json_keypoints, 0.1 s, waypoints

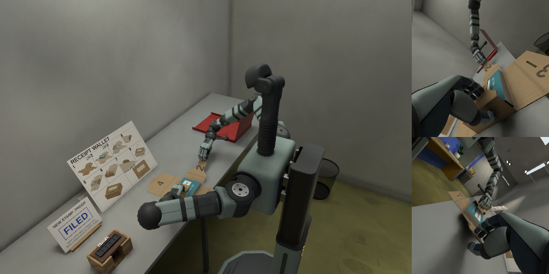R 461 -222 60, 0 38 -92, -6 92 38, 21, tips 13 23 104, 17 56 105, 3 56 105, -11 56 102. L 430 70 44, 15 -44 -89, -28 84 -46, 44, tips 13 -11 104, 18 -67 105, 4 -68 105, -10 -68 102. Base. Camera -199 867 1061, 43 -71 -56, -87 -50 -3
{"right": {"points": [461.9, -268.3, 170.8, 462.7, -241.0, 52.2, 460.3, -203.5, 67.8], "thumb": [12.6, 22.7, 104.2], "index": [17.5, 55.8, 105.3], "middle": [3.3, 55.9, 105.2], "ring": [-10.5, 56.1, 102.1]}, "left": {"points": [412.2, 123.2, 150.7, 420.6, 97.4, 29.5, 438.9, 43.5, 59.2], "thumb": [12.5, -10.9, 104.5], "index": [17.8, -67.5, 105.0], "middle": [3.8, -67.9, 105.2], "ring": [-10.1, -67.9, 102.2]}, "base": [0.0, 0.0, 0.000]}

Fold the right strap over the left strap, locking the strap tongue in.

{"right": {"points": [462.4, -268.0, 170.8, 463.0, -240.9, 52.1, 460.7, -203.4, 67.7], "thumb": [12.7, 23.1, 104.3], "index": [17.5, 56.2, 104.9], "middle": [3.3, 55.5, 105.5], "ring": [-10.5, 56.4, 102.1]}, "left": {"points": [412.1, 123.4, 150.5, 420.5, 97.5, 29.3, 438.8, 43.6, 59.1], "thumb": [12.9, -10.8, 104.5], "index": [17.9, -67.7, 105.0], "middle": [2.9, -67.5, 105.3], "ring": [-10.2, -68.0, 102.3]}, "base": [0.0, 0.1, 0.000]}
